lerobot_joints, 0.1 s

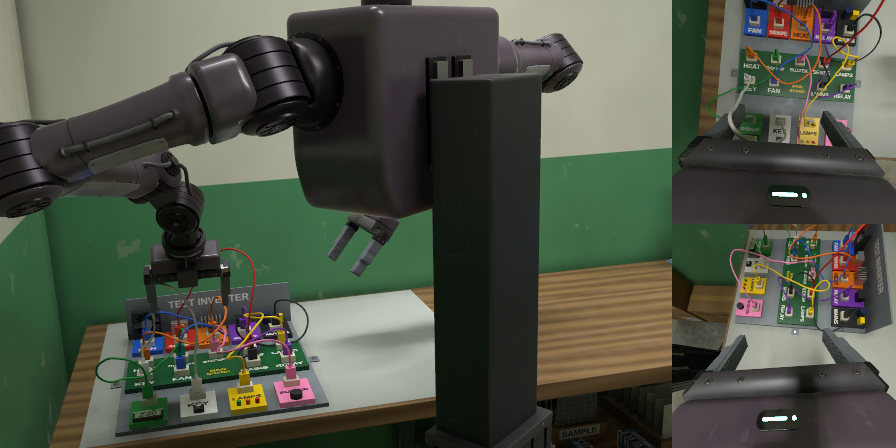R joints 70 95 -110 137 -25 -4 50, 315 -180 1044, 28 58 -77, 90 -43 0, 110. L joints 62 61 -88 128 -50 -35 104, 410 123 1031, 38 -27 -88, -58 -82 0, 110. Torso joints 904. Base. Camera -612 840 1442, 66 -71 -23, -74 -67 -5
{"right_j1.pos": 69.7, "right_j2.pos": 94.8, "right_j3.pos": -110.2, "right_j4.pos": 137.4, "right_j5.pos": -24.6, "right_j6.pos": -3.9, "right_j7.pos": 50.3, "right_grip.pos": 100, "left_j1.pos": 61.8, "left_j2.pos": 61.1, "left_j3.pos": -87.5, "left_j4.pos": 127.5, "left_j5.pos": -50.1, "left_j6.pos": -34.7, "left_j7.pos": 103.6, "left_grip.pos": 100, "t1.pos": 904.5, "forward.pos": 0.0, "left.pos": 0.0, "turn_left.pos": 0.0}

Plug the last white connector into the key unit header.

{"right_j1.pos": 69.6, "right_j2.pos": 94.9, "right_j3.pos": -110.2, "right_j4.pos": 137.4, "right_j5.pos": -24.6, "right_j6.pos": -3.9, "right_j7.pos": 50.3, "right_grip.pos": 100, "left_j1.pos": 62.9, "left_j2.pos": 61.6, "left_j3.pos": -86.4, "left_j4.pos": 128.9, "left_j5.pos": -52.6, "left_j6.pos": -33.9, "left_j7.pos": 105.7, "left_grip.pos": 100, "t1.pos": 904.6, "forward.pos": 0.0, "left.pos": 0.0, "turn_left.pos": 0.0}
